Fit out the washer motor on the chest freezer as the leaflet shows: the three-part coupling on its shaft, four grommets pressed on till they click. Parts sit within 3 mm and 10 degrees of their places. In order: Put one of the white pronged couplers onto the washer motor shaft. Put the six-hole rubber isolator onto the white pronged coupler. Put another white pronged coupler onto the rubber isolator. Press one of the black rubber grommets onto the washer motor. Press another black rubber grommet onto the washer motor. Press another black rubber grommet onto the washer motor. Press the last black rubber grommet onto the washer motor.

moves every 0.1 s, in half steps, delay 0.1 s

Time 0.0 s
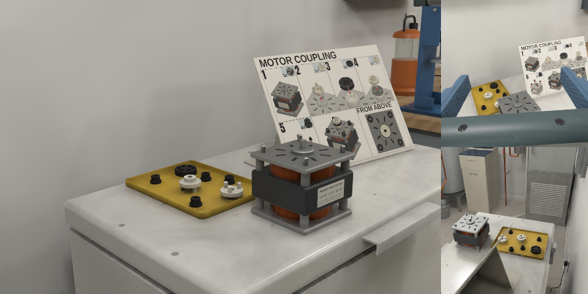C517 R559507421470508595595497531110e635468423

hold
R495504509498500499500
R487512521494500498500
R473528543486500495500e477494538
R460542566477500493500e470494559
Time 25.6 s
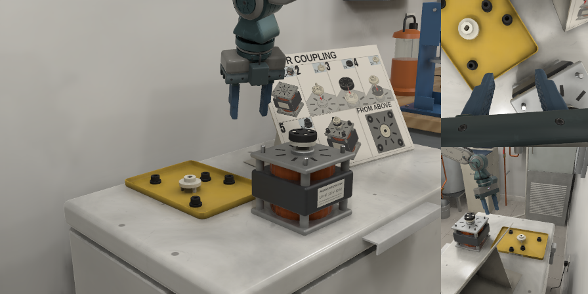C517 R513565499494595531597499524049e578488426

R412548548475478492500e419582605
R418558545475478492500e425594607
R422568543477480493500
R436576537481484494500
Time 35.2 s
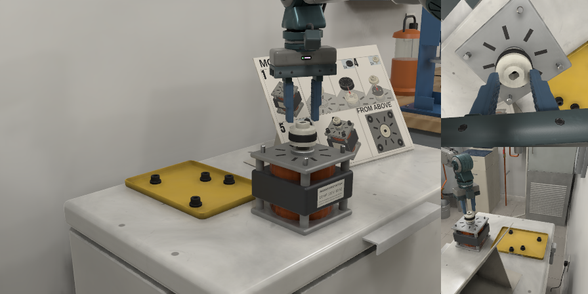C517 R536564485501600501401501489036e571503404

R445490553494466498500e468500576
R451506547491444498500e472498577
R457514540490432496500e479498572
R464516538490430496500e482502566
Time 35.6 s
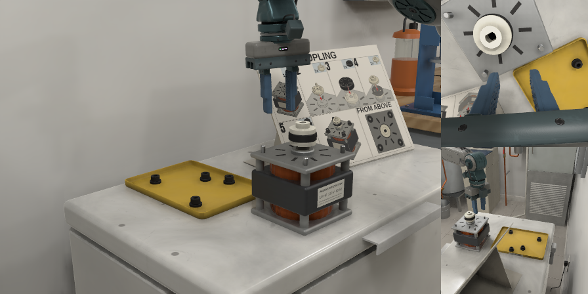C517 R526562495503600497407502462036e566502417

R467518535491430495500e481508561
R471518530491432495500e482512554
R474516530492432493500e483514549
R474518530494432492500e482518545
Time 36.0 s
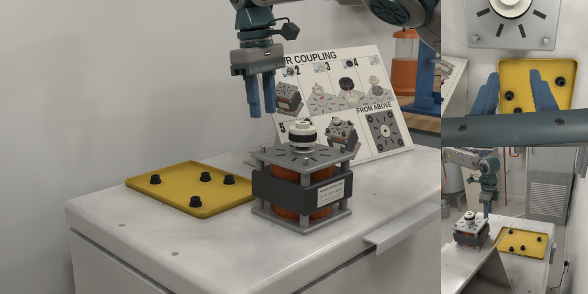C517 R520566502510599493436501423036e562504430

R474518530497430492500e483520541
R475518529497430492500e484522536
R476518530497430492500e485524532
R476518530498432490500e483524528
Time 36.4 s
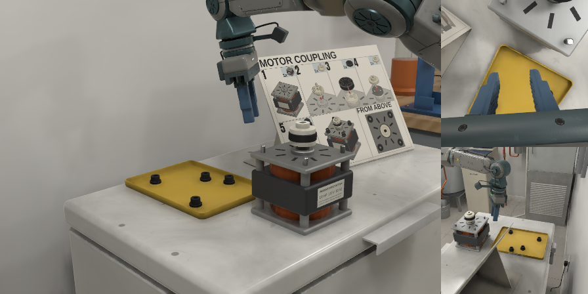C517 R514570508518598497480501402036e558508439

R476520530499432489500e486522522
R476518530501432490500e487520518
R476520530502430491500e487520512
R475520531504430490500
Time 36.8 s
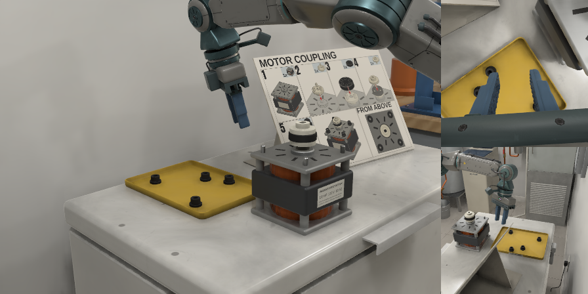C517 R510573513524597505522500402036e555512444

R474522530505430491500
R472522532507432492500
R471522533507432492500
R468526533507430492500
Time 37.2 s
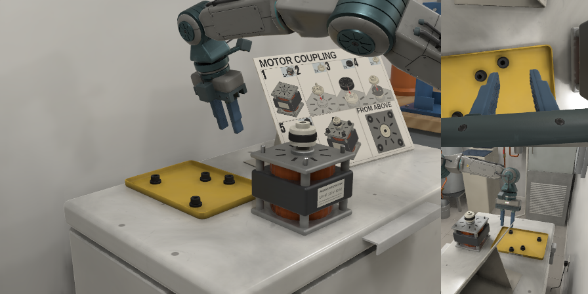C517 R504578520523595522570500428036e554515445

R467528532508430494500e497504492
R467530532508430497500e498502490
R465534533510430498500
R464540535510432498500
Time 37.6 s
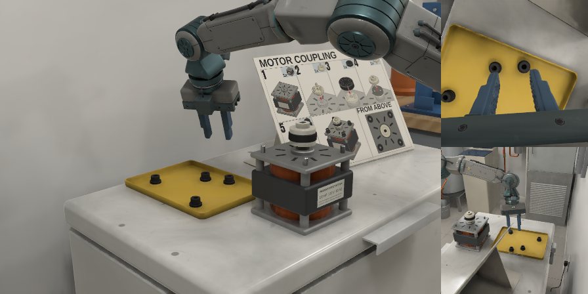C517 R497584526512592536595499470036e553516444

R464544532508446499500
R468548528506462500500
R479544521503480500500
R489534512
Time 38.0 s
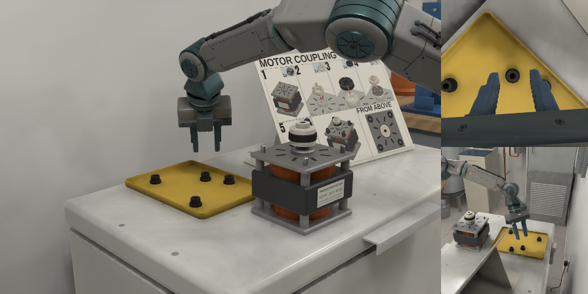C517 R491593533500590543600499504036e553517447

R496516505
hold
R500500500
hold
hold
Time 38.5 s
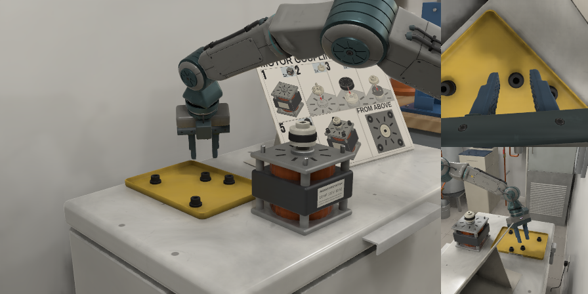C517 R490597534499590543600499505036e552519449

R501512498499498502500
R501526498
R501542498e490520496
R501550498
R500544497
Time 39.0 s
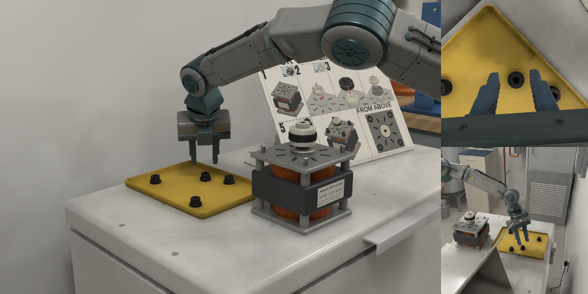C517 R490601534498590543600500506036e551521449

R500526500
R500512500
hold
hold
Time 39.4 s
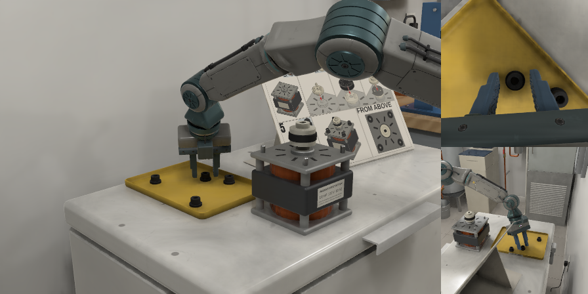C517 R490608533498590543600500505036e549524448

R500498500500500500476
hold
hold
hold
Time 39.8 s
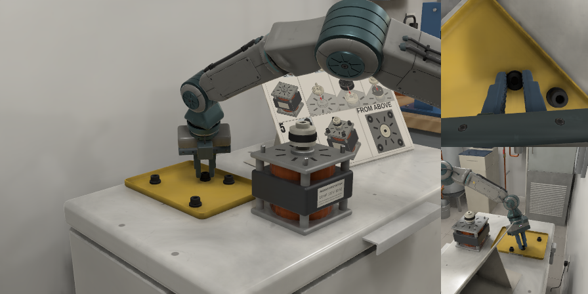C517 R490608533498590543600500505017e549524448

hold
hold
R502486501500500500497
R501468498
R509440489499498502500
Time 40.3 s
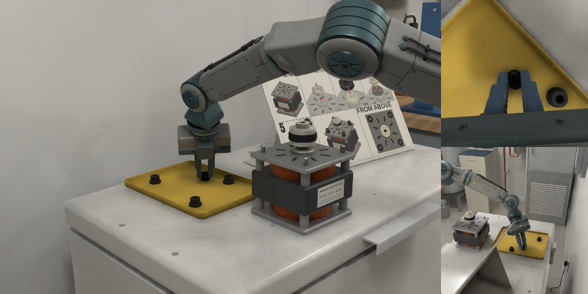C517 R490607533498590543600500505015e550524448

R517422475500492500500
R527412460500482500500e541420459
R533420447500472500500e553412451
R537432439500466500500
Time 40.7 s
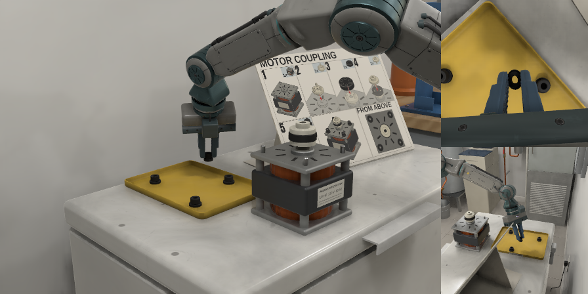C517 R492595530496590543600500509014e555512444

R538442438500462500500
R538450438498462499500
R540458436498462499500
R540462434498464499500
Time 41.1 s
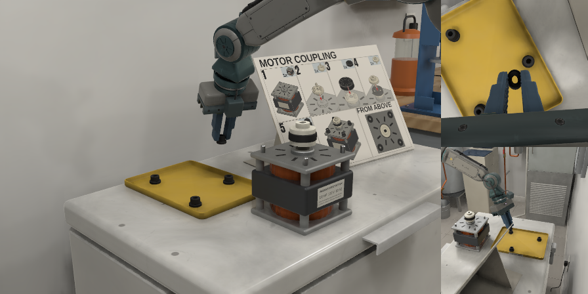C517 R500581518485590541594501533014e570494436

R542466431500464500500e590432494
R546468423500464500500e601432506
R551470420500464500500
R550478422498472499500
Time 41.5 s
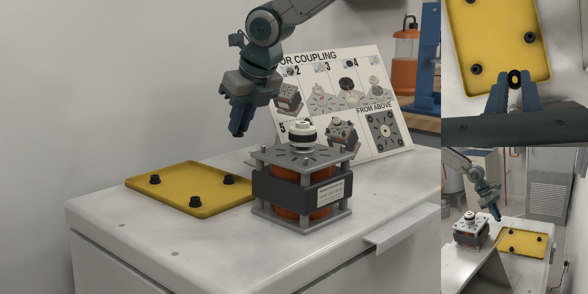C517 R509573502474590535581500559014e588480435

R542492431498482499500
R528504453498492499500
R518510473
R509510489
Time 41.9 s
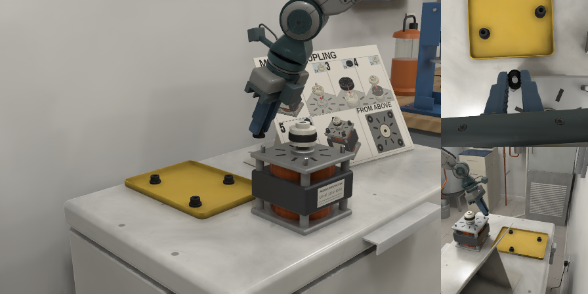C517 R518570488470590530571500570014e603473435

hold
hold
hold
R498502499
R500504494
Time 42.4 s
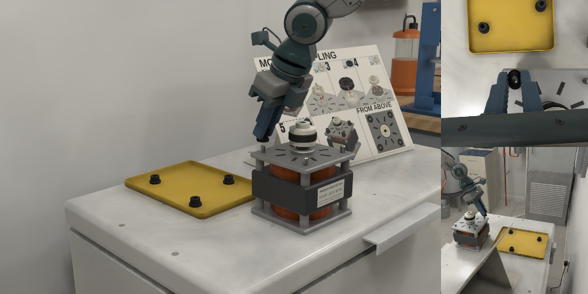C517 R519572487470591530571500570014e604472434

R500508494
R501510496
R501512498
R500512500
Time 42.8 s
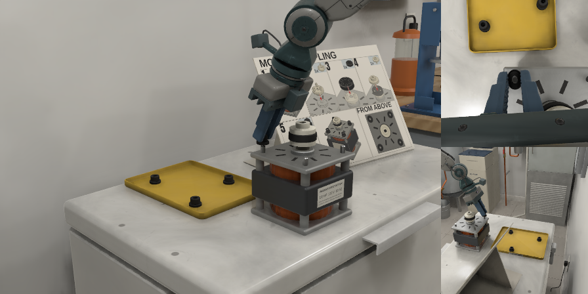C517 R519573486470591530571500570014e603473434

R500512500
R500516500
R500520500
R500520500
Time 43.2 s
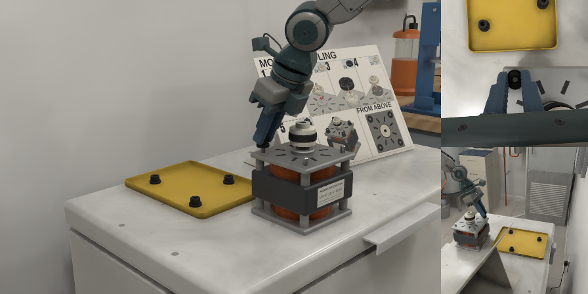C517 R519574486470590530571501570015e602473434

R500514500
R500512500
R500516500
R500522500
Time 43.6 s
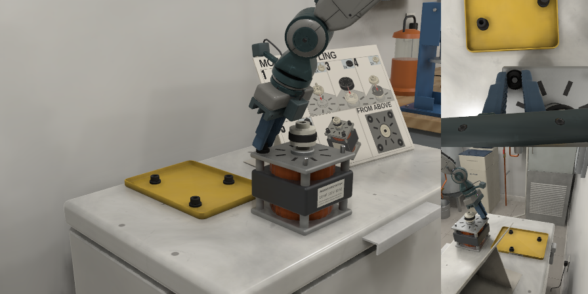C517 R519577486469590530571501570017e601473434

R500526500
R498528499
R498532499
R497502500500500497500
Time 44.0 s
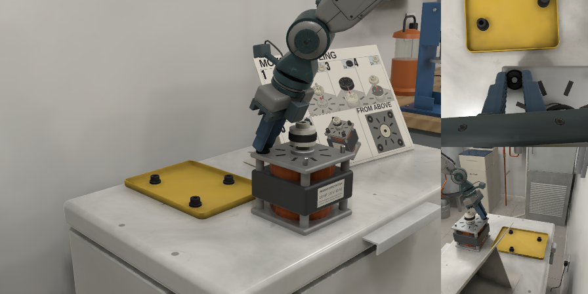C517 R519577486469590531572501570018e600474434

hold
hold
hold
hold
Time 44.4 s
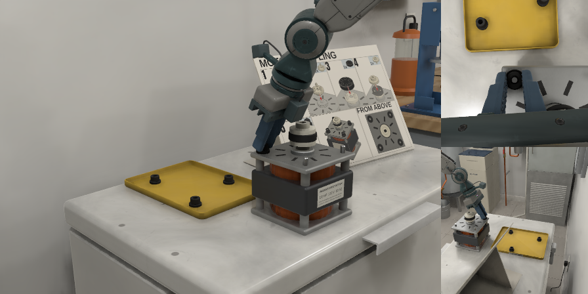C517 R519577486470590531572500570018e601474434

hold
R497498500500498500500
R497496500
hold
R497494500500500500500
hold
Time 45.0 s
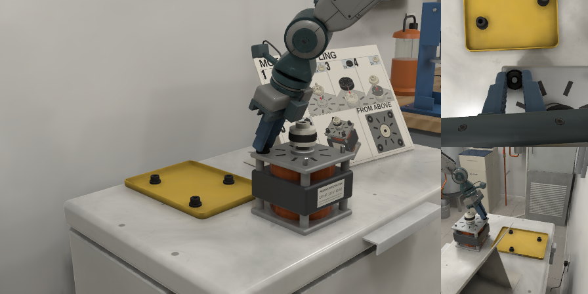C517 R519577486470590530571500570018e601474434

hold
R500500500500500500500
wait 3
R500500500500500500512
hold
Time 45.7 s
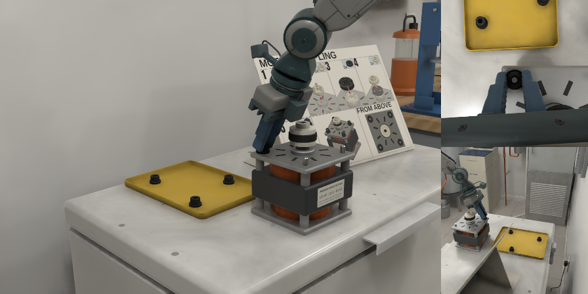C517 R519577486471591530571500570018e600474434

R500500500
R500486500
R497468503502500501500
R476460519
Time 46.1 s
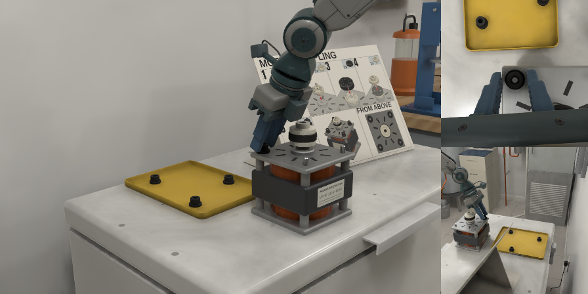C517 R519576486471591530571500570030e601473434

R449466540
R424488559502500501500
R414506565503500503503
R411522568505500504500e421544545
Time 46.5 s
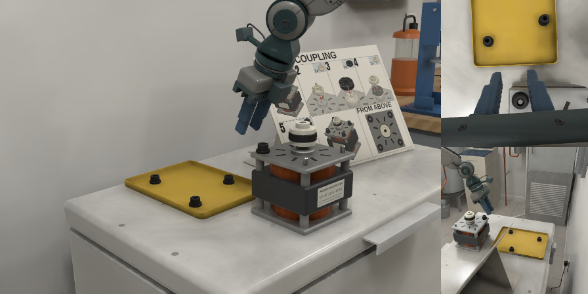C517 R512570491470590531571500570030e596475437

R410530570505502507500e423548552
R411534571506502508500e429552557
R412536567506502508503
R414540565506502508500
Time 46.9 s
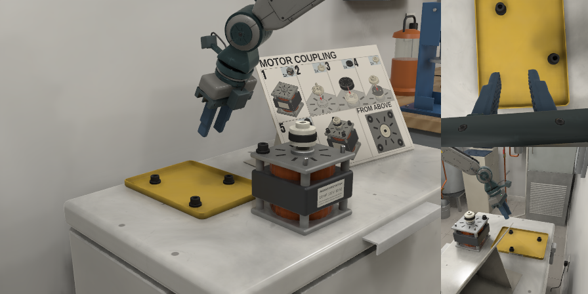C517 R492576507468588534572500569033e580485446

R415544567508500507500
R415548564506500505500
R416550562506500505500
R424552556503502505500
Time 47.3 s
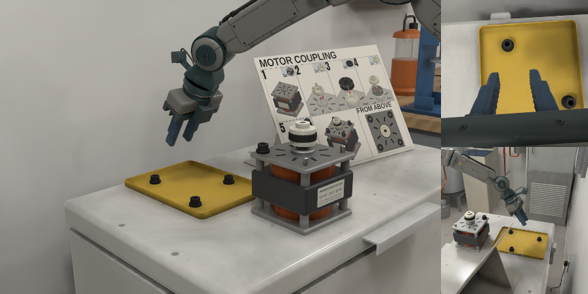C517 R475584520465586538573500569036e566500455

R435550550503500505500
R455540533
R474530520
R489516506502500501500
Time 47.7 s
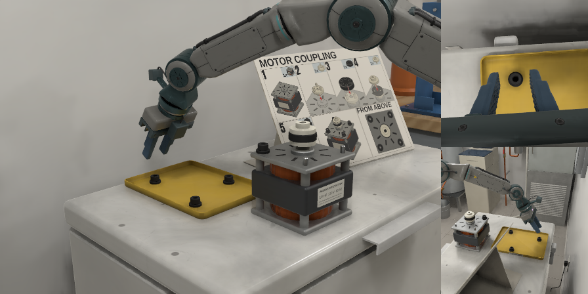C517 R462594530463584539573500568036e556517464

hold
hold
hold
hold
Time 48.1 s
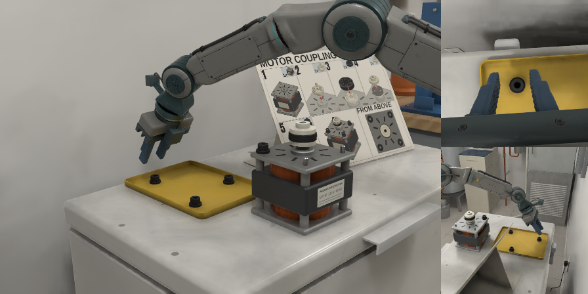C517 R460596530463584540573500568036e555519465

R502512501
R502526501
R503542500
R503548500500502497500e487524494
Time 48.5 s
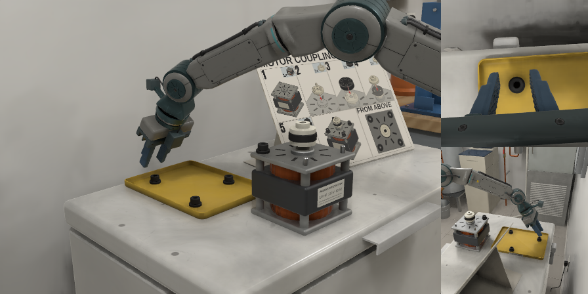C517 R461600531463584540573500568036e555520465

R501540498e487524494
R500526500500500500500e493514496
R500512500
hold
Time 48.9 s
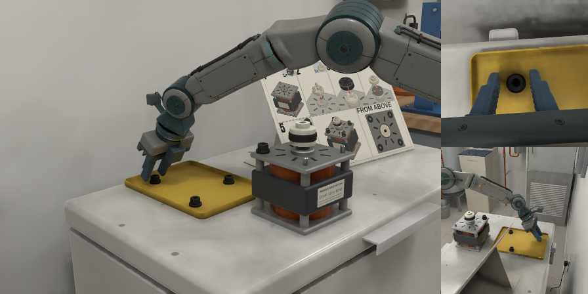C517 R461607531463584540573500568036e553524464

R500500500
R500500500500500500476
hold
hold
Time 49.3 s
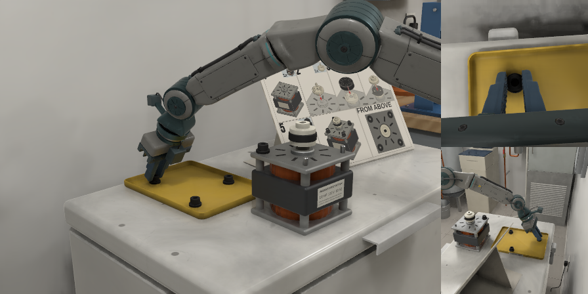C517 R461607531463584540573500568017e552524464

hold
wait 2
R503486500
R507468498
R528446490
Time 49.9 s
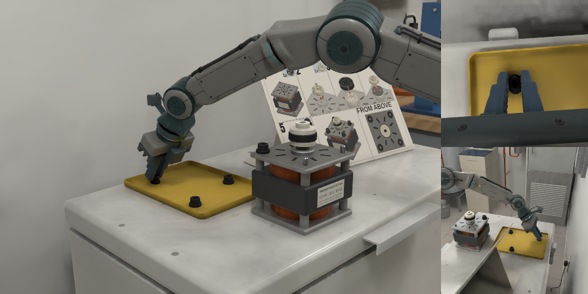C517 R461607530463584540573500568014e553524464

R554436481
R576432474
R587436470e566398476
R591446468500498500500
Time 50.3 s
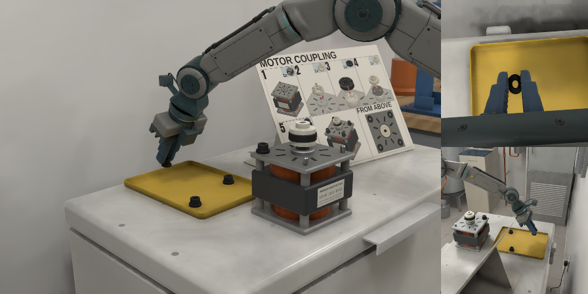C517 R470595527463584540573500568014e560509460

R596450467
R598454467498498499500e582418479
R600456465500498497500e584426480
R600460465500498497500e585432476
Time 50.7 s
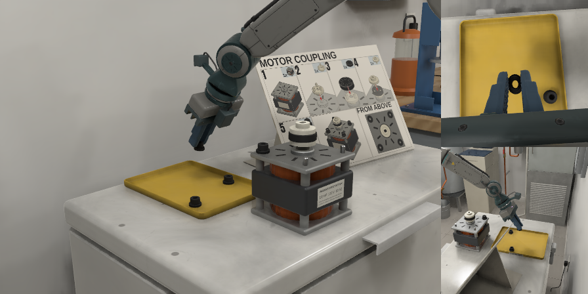C517 R489584520462584540572500569014e576490455

R600464462498498499500e586440472
R600466465498498499500
R601468466
R603470465500498500500
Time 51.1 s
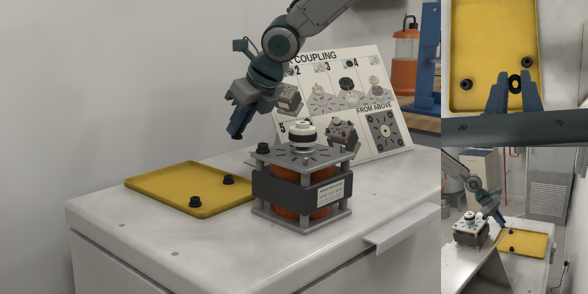C517 R509576513462584539571500570014e593477450

R603474465500498500500
R596480470
R582488473
R555500479
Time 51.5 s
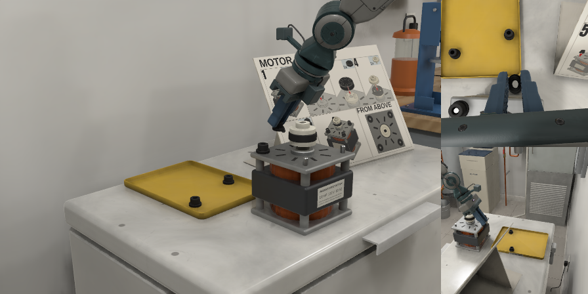C517 R529571506461584538570500571014e613470446

R533508489
R512508495
R504504498498500499500
hold
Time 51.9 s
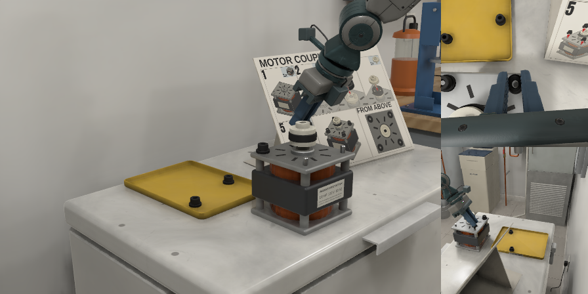C517 R538571503461584538570500571015e621468445

hold
hold
R502500501
R500502503500500500504
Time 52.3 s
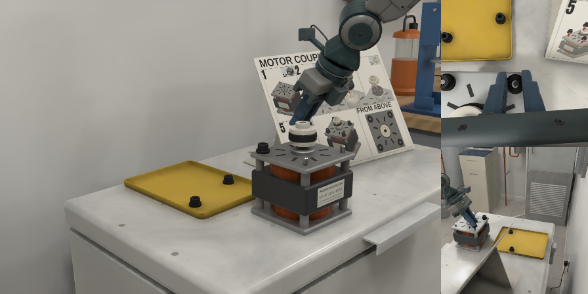C517 R538571503462584538570500571017e620468445

R500506503
R499508502
R500510500
R500512500
